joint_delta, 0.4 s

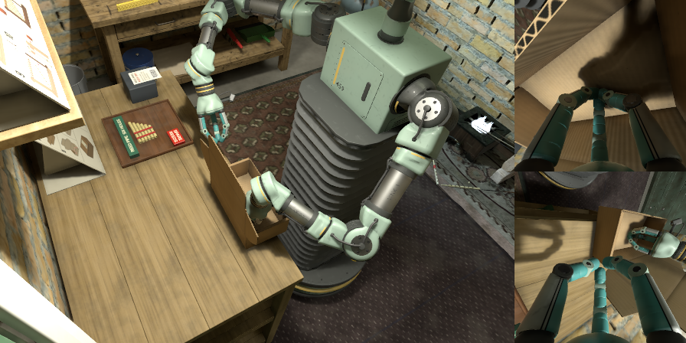R joints 81 64 -103 112 122 -53 -19, 423 -210 935, 4 60 -80, 38 73 56, 6, tips 0 -10 147, 11 6 147, -10 5 147. L joints 41 22 -58 102 90 -110 5, 432 38 817, -1 -26 -96, 4 96 -26, 0, tips 0 3 145, 6 -5 146, -5 -5 147. Torso joints 423. Base. Camera 791 547 1860, -36 -49 -79, -86 51 7

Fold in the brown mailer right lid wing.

R379525603325850480293494t500503499i495498499m505498499 L494497499488492504490533t500478485i471519475m529519474 B500500500
